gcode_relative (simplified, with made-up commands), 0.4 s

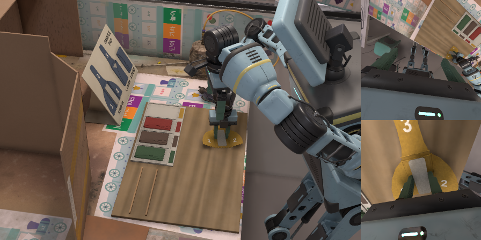R 278 -364 788, 0 1 -100, -99 10 1, 35. L 433 68 1325, 0 0 -100, 0 -100 0, 110. Base. Camera 735 1190 2251, -13 -75 -65, -99 16 3

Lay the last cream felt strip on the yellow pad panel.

T1 G91 G1 X0.1 Y-0.1 Z-0.5 A0.0 B0.0 C0.0 S50.0
